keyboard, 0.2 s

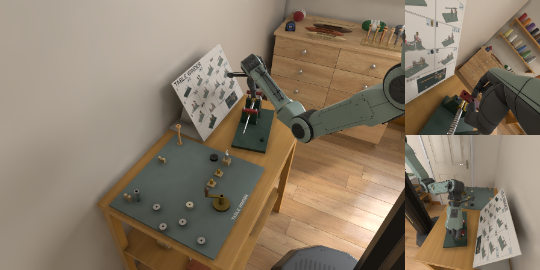R 234 862 1259, 15 99 0, 30 -5 95, 5, tips 22 39 128, 25 71 130, 8 54 76, -13 52 67. Base. Camera 976, -1 66 75, 100 2 0

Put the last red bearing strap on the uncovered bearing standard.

> f5 e1 x5
